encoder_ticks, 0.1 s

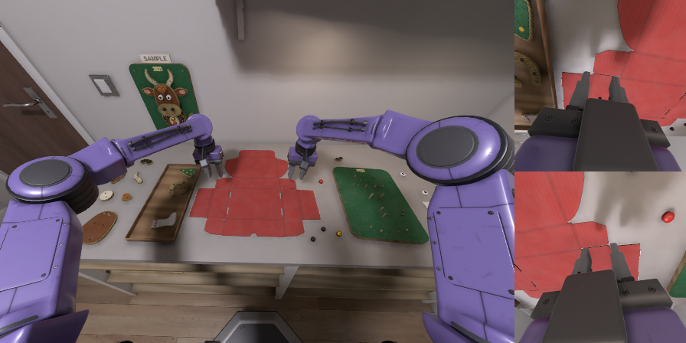R joints 126 10 27 72 -7 -71 43, 605 -154 67, 0 8 -100, -3 -100 -8, 35. L joints 106 28 66 69 -39 -93 63, 612 170 68, 0 -7 -100, -2 -100 7, 35. Torso joints 644. Base. Head 0 45. Camera 130 0 562, 71 0 -71, 0 -100 0
3481,2161,2351,2864,1974,1237,2542,35,3254,2369,2800,2835,1602,985,2759,35,644,0,0,2048,2048,2561

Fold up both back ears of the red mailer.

3428,2147,2341,2843,1956,1283,2521,35,3214,2352,2784,2814,1571,1040,2730,35,644,0,0,2048,2048,2561
